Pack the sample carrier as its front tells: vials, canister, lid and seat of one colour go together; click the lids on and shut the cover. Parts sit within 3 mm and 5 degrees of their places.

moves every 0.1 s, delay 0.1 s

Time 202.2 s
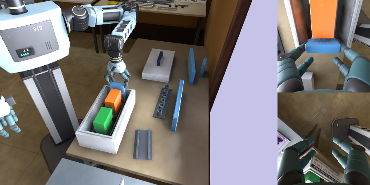C542 R385638353500600500444500583041t519471631i519529631m481529631r481471631e310589342 L476653433500600501403500525072t518543631i519455631m481468631r481530630e489590508

L499510500t500490499i500517499m500499500r500501500
Lt500493500i500513500m500489502r500510502
Lt500495500i500509500m500486502r500513502
Lt500496500i500507500m500488502r500512502
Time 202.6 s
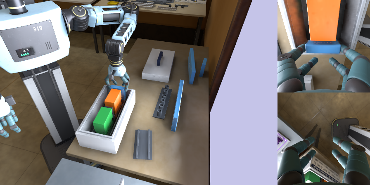C542 R385638353500600500444500583041t519471631i519529631m481529631r481471631e310589342 L476657433500600500403500525072t518543631i519455631m481476630r481523629e490591508

Lt500497500i500505500m500491501r500509501
L499499501t500498500i500505500m500493500r500507500
Lt500495500i500509500m500499500r500501500
Lt500491500i500515500m500507499r500493499
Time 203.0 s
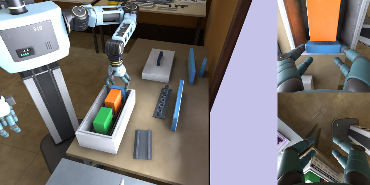C542 R385638353500600500444500583041t519471631i519529631m481529631r481471631e310589342 L475657433500600500403500525073t518543631i519454631m481464631r481535631e490591508

Lt500486499i500523498m500516498r500484498
Lt500483499i500527498m500518497r500482497
L499500501t500486499i500522498m500510498r500490498
Lt500490500i500516500m500498501r500502501
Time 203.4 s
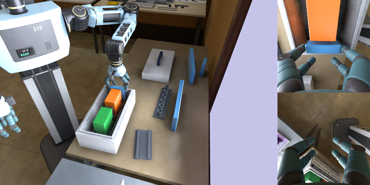C542 R385638353500600500444500583041t519471631i519529631m481529631r481471631e310589342 L475657433500600500403500525071t518542631i519455631m481475630r481524629e490591508

Lt500493500i500512500m500490502r500510502
Lt500495500i500509500m500487502r500513502
Lt500496500i500507500m500489501r500511501
L500499501t500497500i500505500m500491500r500509500
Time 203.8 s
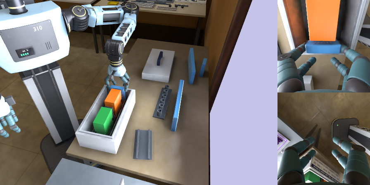C542 R385638353500600500444500583041t519471631i519529631m481529631r481471631e310589342 L475657433500600500403500525072t518543631i519455631m481471631r481527630e490591508

R498499500 L500500501t500498500i500503500m500496500r500504500
R494499497 Lt500499500i500501500m500502500r500498500
R488499492 Lt500501500i500499500
R476500484 Lt500503500i500497500m500501500r500499500
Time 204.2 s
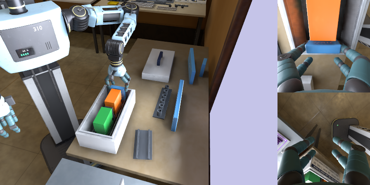C542 R385638352500600500444500583041t519471631i519529631m481529631r481471631e309589342 L476657433500600500403500525074t518544631i519454631m481464631r481534630e489591508

R466500475 L499498501t500505500i500495500m500497500r500503500
R457500469 L499494501t500513500i500487500m500481500r500521500
R453499466 L499488501t500509500i500491500m500481500
R452500465 L499480500t500504500i500497500
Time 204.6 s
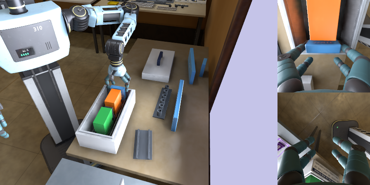C542 R376638345500600500444500583041t519471631i519529631m481529631r481471631e299588346 L476657434500600500403500525085t518550631i519448631m481462631r481537631e489591508

R454500467 L499473500i500502500
R462499473 L500464500i500503500r500503500
R472499480 L499459501
R483499489 L499463501
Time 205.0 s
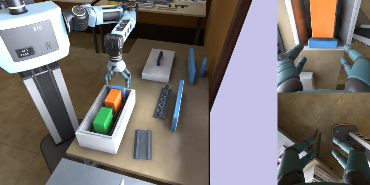C542 R361638335500600500444500583041t519471631i519529631m481529631r481471631e288587355 L475649433500600500403500525093t518554631i519445631m481447631r481553631e489590509

L500471501
L500483501
hold
hold
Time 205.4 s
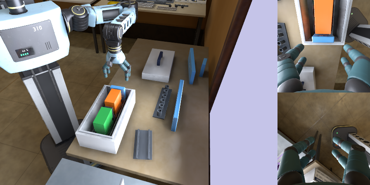C542 R357638332500600500444500583041t519471631i519529631m481529631r481471631e285586357 L475639433500600500403500525092t518554631i519446631m481447631r481553631e489588509

hold
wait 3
R501500501
hold
hold
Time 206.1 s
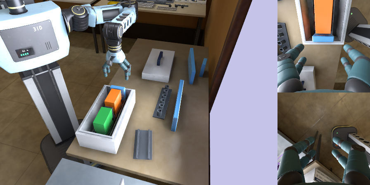C542 R357638332500600500444500583041t519471631i519529631m481529631r481471631e285586357 L475639433500600500403500525092t518554631i519446631m481447631r481553631e489588508

hold
hold
B502503500
B507513500
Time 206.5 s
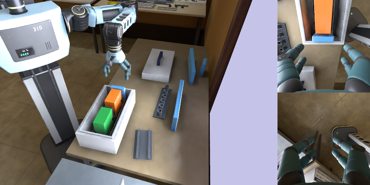C542 R358638332500600500444500583041t519471631i519529631m481529631r481471631e286586357 L475639433500600500403500525092t518554631i519446631m481447631r481553631e489588508

R501499501 L501500501 B513526500
B519538500
B524547500
B526552500
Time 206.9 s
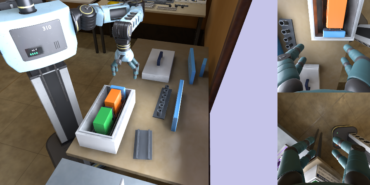C542 R371638334500600500445500583041t519471631i519529631m481529631r481471631e297586359 L489638436500600500403500525092t518554631i519446631m481447631r481553631e500588511

B526552500
B525548500
B521541500
B516531500
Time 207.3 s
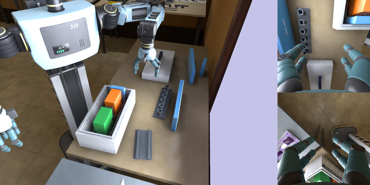C542 R396638339499600500444500583041t519471631i519529631m481529631r481471631e321586363 L514639440500600500403500525092t518554631i519446631m481447631r481553631e525588515

B509518500
hold
hold
hold
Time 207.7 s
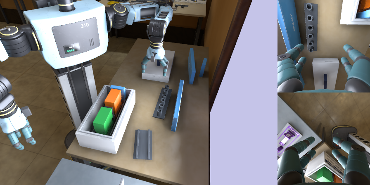C542 R404638340499600500444500583041t519471631i519529631m481529631r481471631e331586365 L521639442500600500403500525092t518554631i519446631m481447631r481553631e535588517

hold
hold
hold
hold
